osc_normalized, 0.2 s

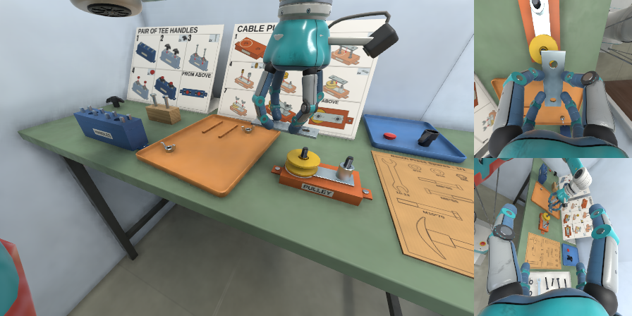R 297 -252 317, 24 88 -40, 97 -24 4, 126, tips 0 -73 123, 72 0 123, 0 72 123, -72 0 123. L 413 141 116, -1 0 -100, -63 -77 0, 38, tips 0 25 123, 26 0 123, 0 -26 123, -27 0 123. Base. Head 35 34. Camera 149 51 224, 68 48 -56, 57 -82 0

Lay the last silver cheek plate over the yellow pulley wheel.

[0.000, 0.000, 0.000, 0.000, 0.000, 0.000, -1.00, 0.000, 0.000, 0.000, 0.000, 0.000, 0.000, 0.000, 0.000, 0.000, 0.000, 0.000, 0.000, 0.107, -0.252, -0.014, 0.003, -0.011, 0.059, 0.63, 0.000, 0.000, 0.000, 0.000, 0.000, 0.000, 0.000, 0.000, 0.000, 0.000, 0.000, 0.000, 0.000, 0.000, 0.000, 0.000, 0.000]
